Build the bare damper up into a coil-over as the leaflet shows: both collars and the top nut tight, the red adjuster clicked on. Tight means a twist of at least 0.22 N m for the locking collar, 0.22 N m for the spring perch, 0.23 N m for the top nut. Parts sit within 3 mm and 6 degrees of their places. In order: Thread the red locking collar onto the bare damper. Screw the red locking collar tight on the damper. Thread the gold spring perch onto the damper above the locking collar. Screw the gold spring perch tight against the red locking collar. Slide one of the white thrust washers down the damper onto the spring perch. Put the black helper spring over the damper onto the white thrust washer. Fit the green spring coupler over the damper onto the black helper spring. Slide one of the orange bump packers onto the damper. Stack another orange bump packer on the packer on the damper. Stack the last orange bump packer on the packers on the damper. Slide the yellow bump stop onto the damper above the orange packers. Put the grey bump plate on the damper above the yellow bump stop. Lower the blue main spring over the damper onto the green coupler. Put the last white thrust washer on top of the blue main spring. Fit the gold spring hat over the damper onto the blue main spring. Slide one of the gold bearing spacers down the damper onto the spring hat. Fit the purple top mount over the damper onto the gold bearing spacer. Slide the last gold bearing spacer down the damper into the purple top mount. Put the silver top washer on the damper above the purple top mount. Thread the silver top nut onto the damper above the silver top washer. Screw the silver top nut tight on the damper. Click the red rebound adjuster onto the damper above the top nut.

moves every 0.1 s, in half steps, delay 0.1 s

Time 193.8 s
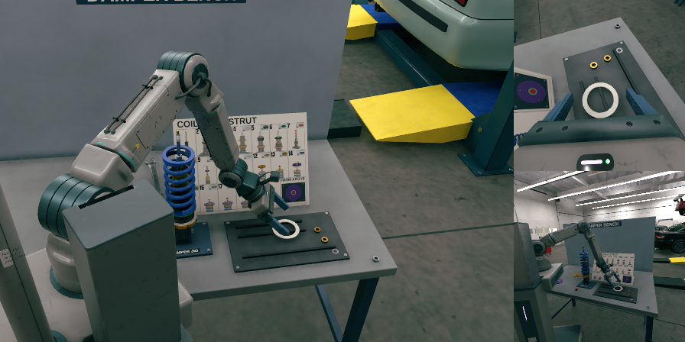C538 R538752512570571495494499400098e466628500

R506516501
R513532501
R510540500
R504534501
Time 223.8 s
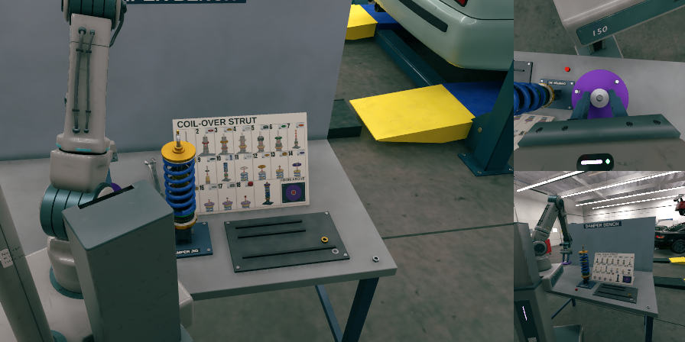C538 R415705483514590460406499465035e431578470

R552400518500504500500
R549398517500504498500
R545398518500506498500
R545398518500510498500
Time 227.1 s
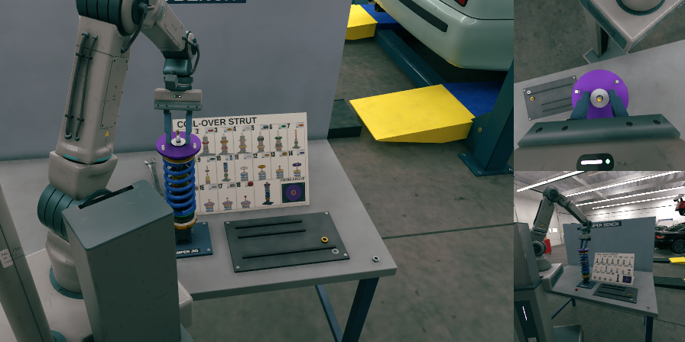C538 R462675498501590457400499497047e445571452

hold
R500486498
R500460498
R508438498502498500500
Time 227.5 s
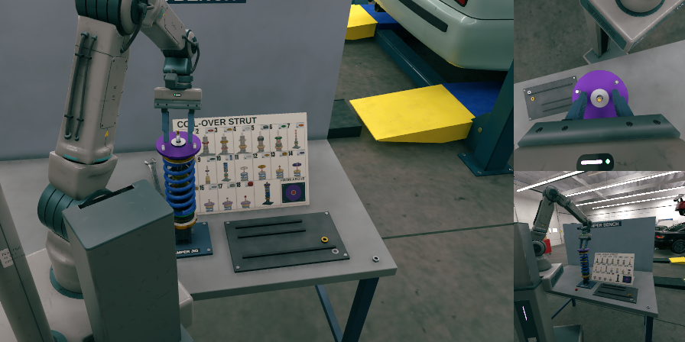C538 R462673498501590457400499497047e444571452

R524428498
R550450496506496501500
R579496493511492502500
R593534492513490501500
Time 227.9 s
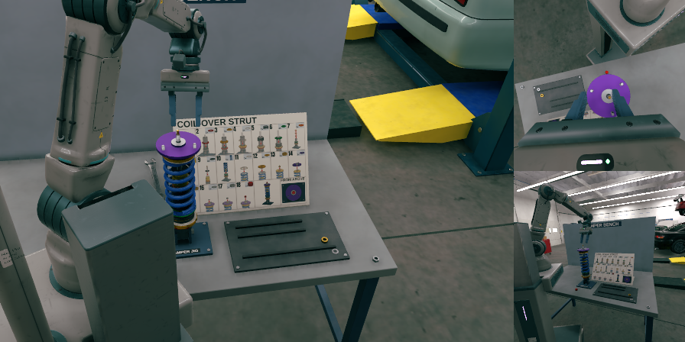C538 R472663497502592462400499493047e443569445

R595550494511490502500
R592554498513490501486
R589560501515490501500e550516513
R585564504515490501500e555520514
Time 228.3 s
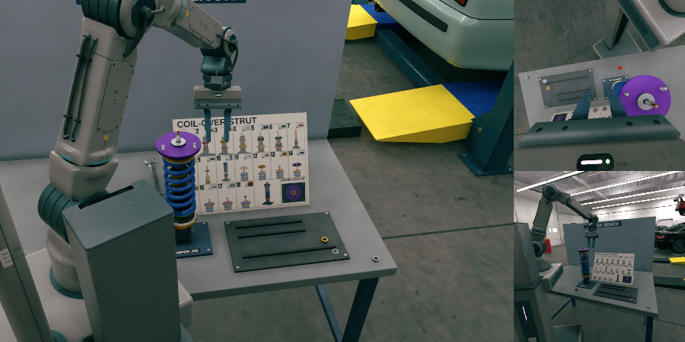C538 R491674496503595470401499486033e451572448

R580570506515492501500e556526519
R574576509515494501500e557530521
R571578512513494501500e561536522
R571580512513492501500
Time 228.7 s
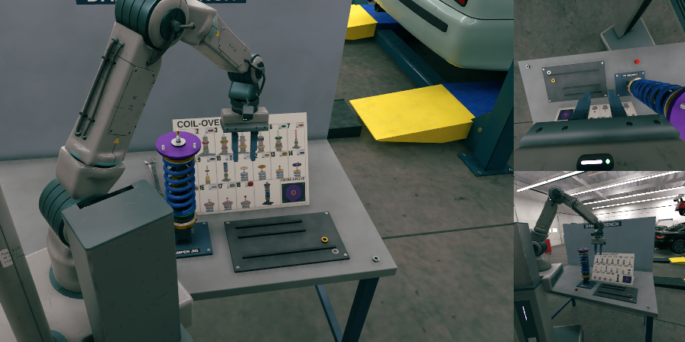C538 R507690497503598479402499481033e464578452

R571580512513492501500
R571578512511494502500
R573576511511494502500
R575576511511494502500
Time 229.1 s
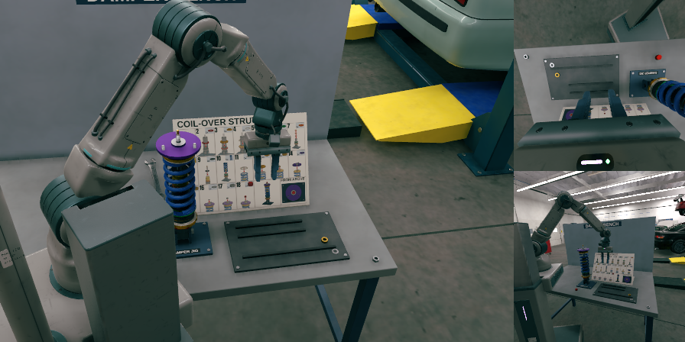C538 R522706500502599487403499476033e478588457

R576576508509494502500
R576574508508494500500
R577574510508492500500
R576572508506492501500
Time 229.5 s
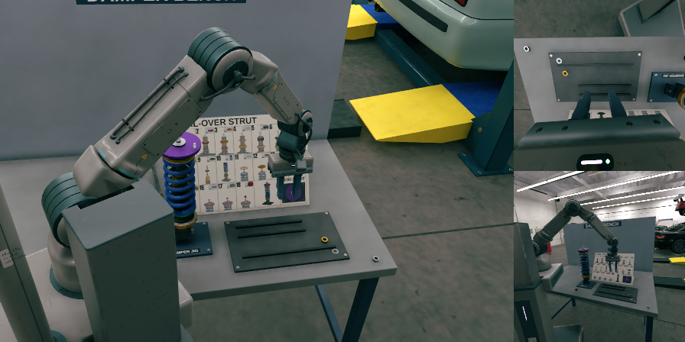C538 R538722501501600493404499471033e492603459

R578572508506494501500
R580570507506494501500
R580570507506494501500
R576572506504494501500
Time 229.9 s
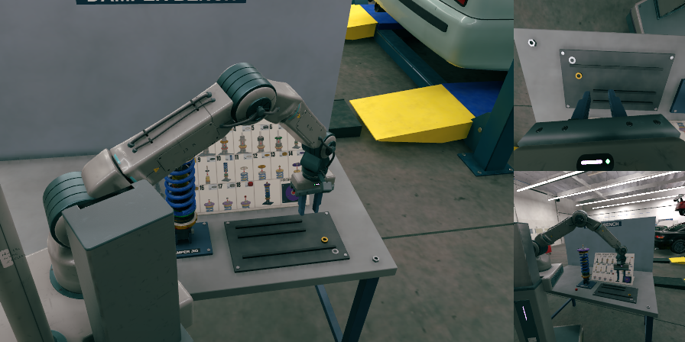C538 R554737502500600497406499467033e504621459

R570576508504494501500
R555574507504494501500
R532566505
R511544503
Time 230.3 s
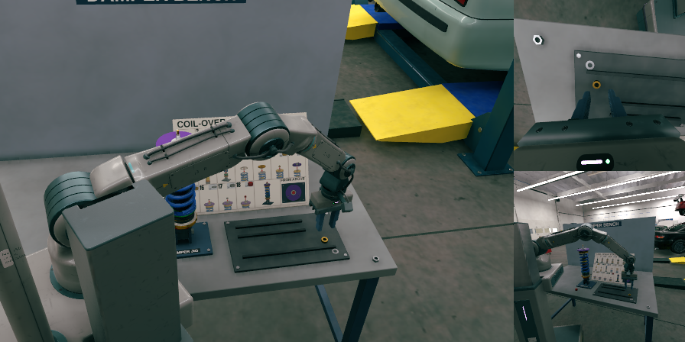C538 R565751503499600499407498464033e510637459

R502520501
hold
hold
hold
R500516500
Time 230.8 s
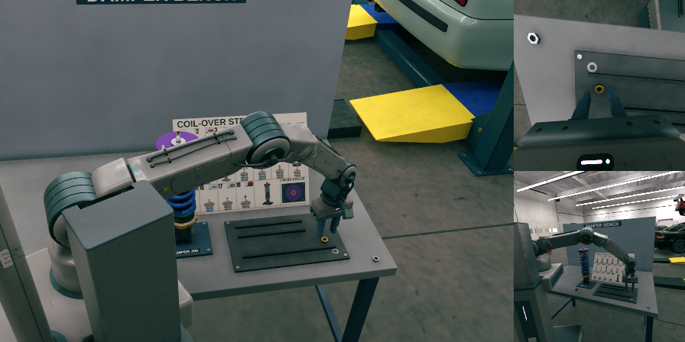C538 R566755503499600499407499463033e511643460

R500532500
R500538500
R500532502
R500520500
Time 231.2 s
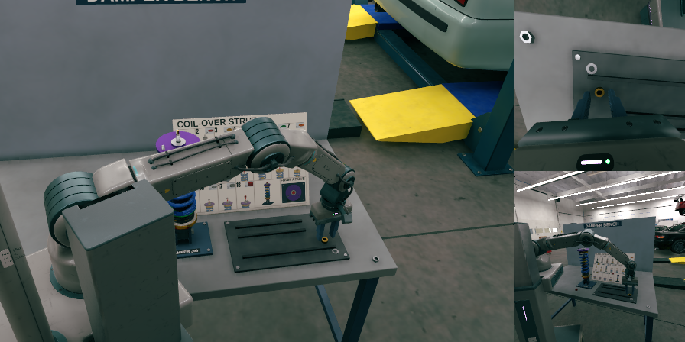C538 R566761503499600499407499463033e511649461

hold
R500500500
R500500500500500500481
hold
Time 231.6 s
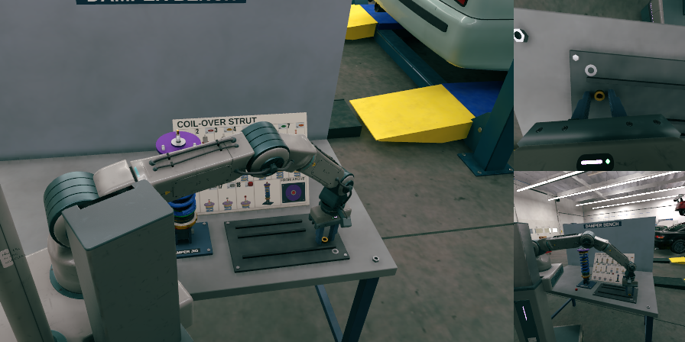C538 R566763503499600499407499463033e511650461

hold
hold
R498494500
R496470501500502500494
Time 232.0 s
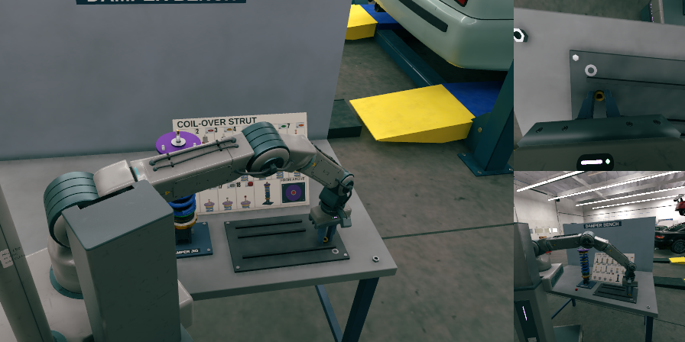C538 R566763503499600499407499463019e511649461

R490444500500506500500e497446488
R464428503500516500500
R436426507500528500500
R416428512500536500500
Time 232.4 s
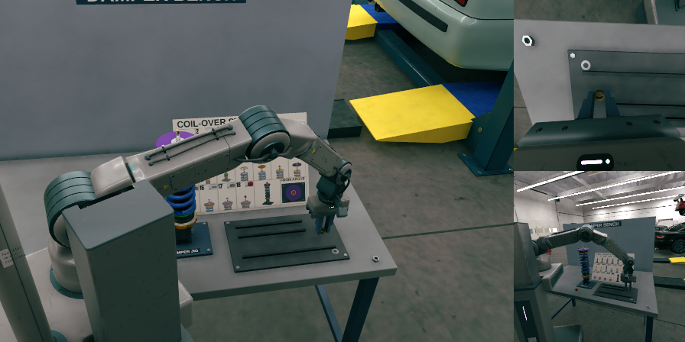C538 R559749504500600500403500474019e508633460

R410432509500538500500
R412432509500536502500
R412430509499534502500
R414428510499530502500
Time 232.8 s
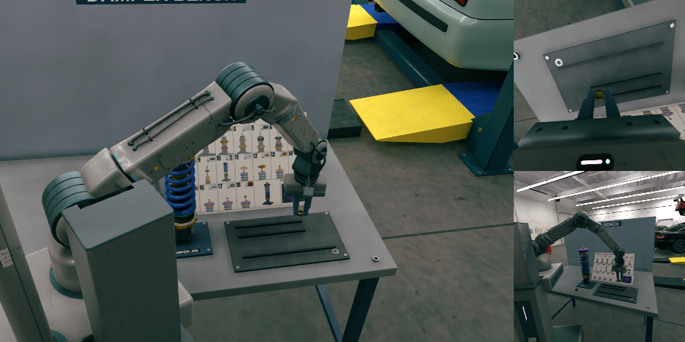C538 R541735506500600500400500500019e497612463

R416426512498524500500
R418422511500520500500
R420420511500518502500
R422418510499514502500
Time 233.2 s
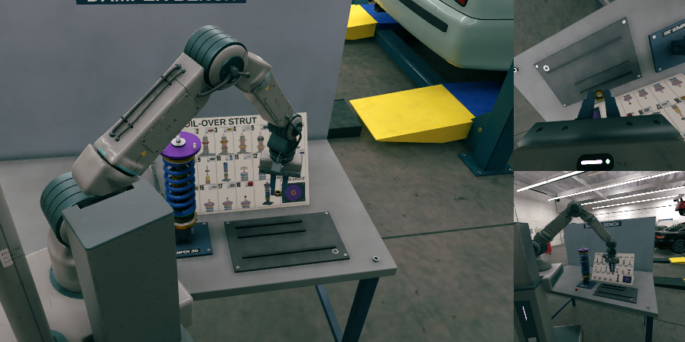C538 R524719509500600500401500517019e483596463

R425418512499510502500
R427416511500506500500
R428416509500504500500
R427416505
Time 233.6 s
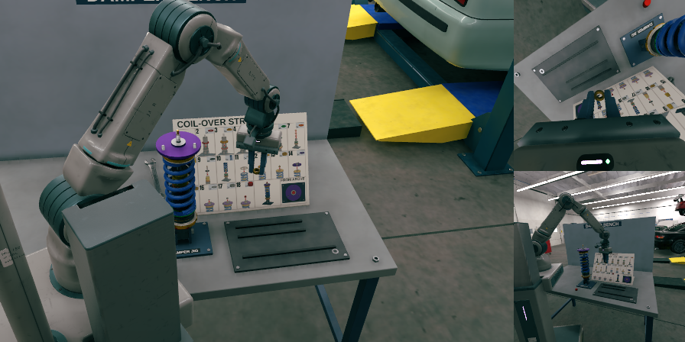C538 R509701511500600500402500522019e468583459

R425416504499502502500
R423418496
R422420490500502500500
R420424484
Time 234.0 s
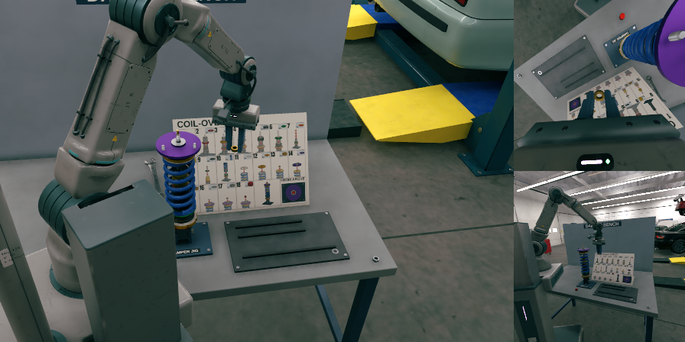C538 R493684511500600500403500524019e454573450

R419426480
R418428475
R417430471
R417434464
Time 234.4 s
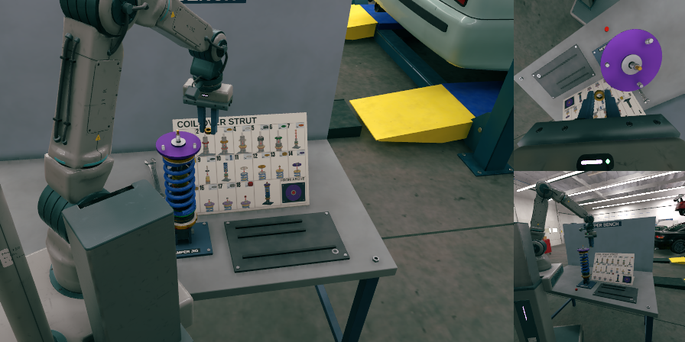C538 R478670507500600500403500524019e443567441

R421446463
R439480469
R460512481
R484520492
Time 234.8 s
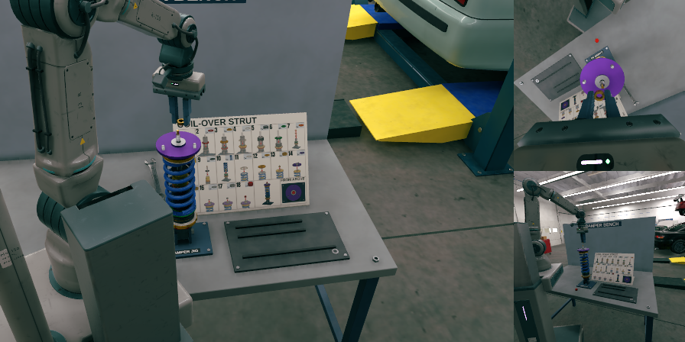C538 R463662500500600500403500524019e431564428

hold
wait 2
R500500502
hold
hold
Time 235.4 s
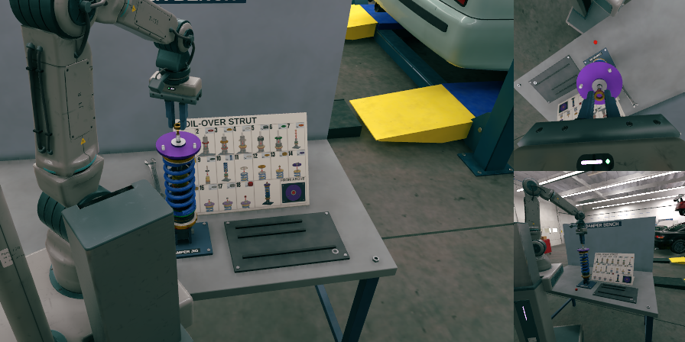C538 R462664500500600500403500524019e430564428

R499500502
hold
hold
hold
R501512498
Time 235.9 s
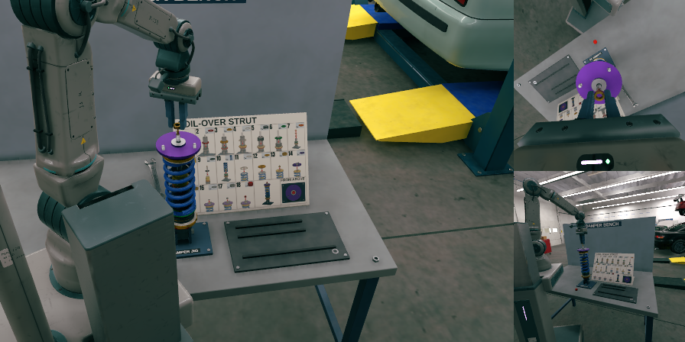C538 R462664500500600500403500524019e430564428

R500522498
R500526498
R500522500
R500522500
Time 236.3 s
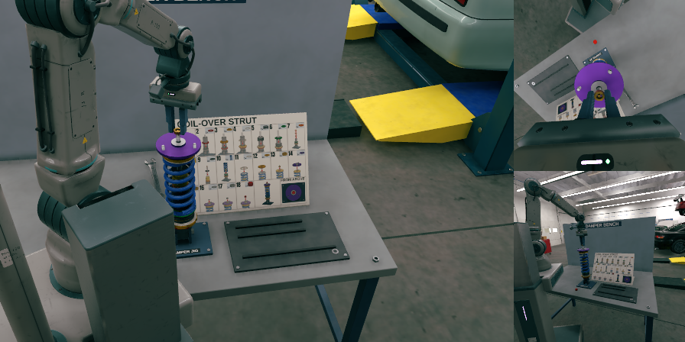C538 R462669500500600499403500524019e431564430

R500526500
R500526500
R500520500
R500510500
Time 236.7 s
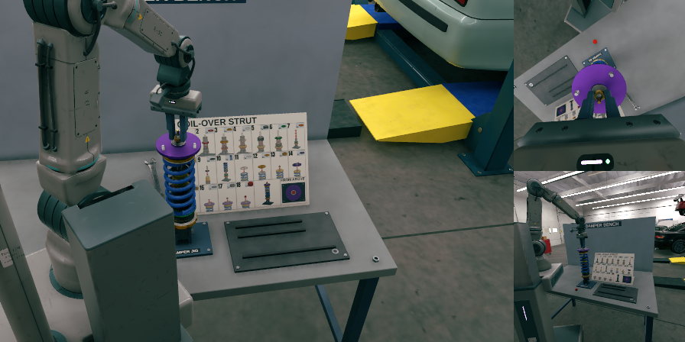C538 R462674500500600499403500524019e433564432

hold
hold
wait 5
R500500498500500500514
hold
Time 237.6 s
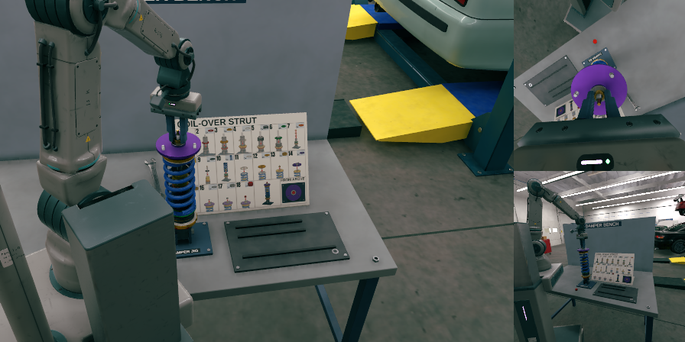C538 R462674499500600500403500524033e434565433

hold
hold
R500484500
R500460500
R513444501500498500500
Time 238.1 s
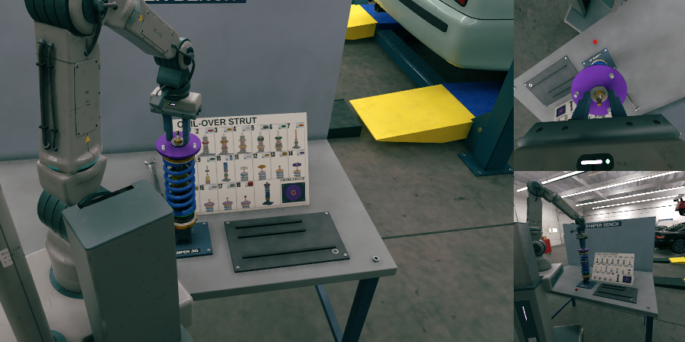C538 R462673499500600499403500524033e433564432

R535446500500496500500
R562472502500494500500
R581514501498492500500
R591546501498490500500
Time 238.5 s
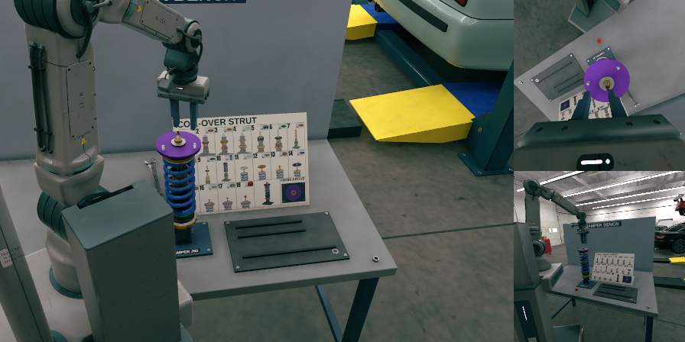C538 R468664499500600500402500521033e432564430

R593558500500488500500e564516544
R592558498502488500500
R592560496502488500500
R590562499500488500500
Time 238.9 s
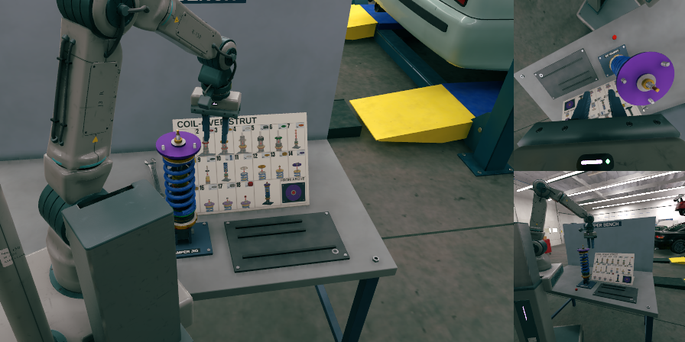C538 R490676499499600500401499512033e448569441

R588564499500488498500
R586566498501486498500
R583568496501484498500
R580572497500484500500
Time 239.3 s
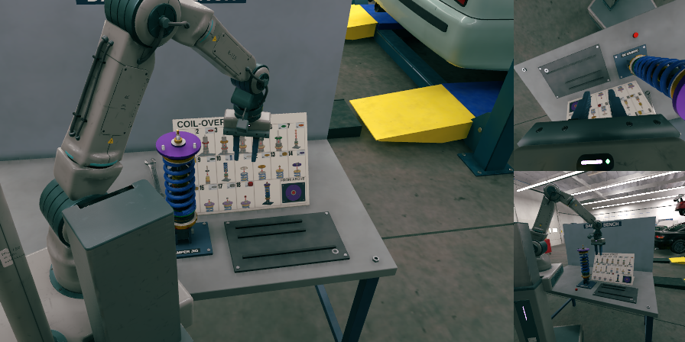C538 R508690498499600500400499502033e464576449

R576576498500484500500
R575578496502484500500
R575578494502482500500
R577576494501484498500e574564509
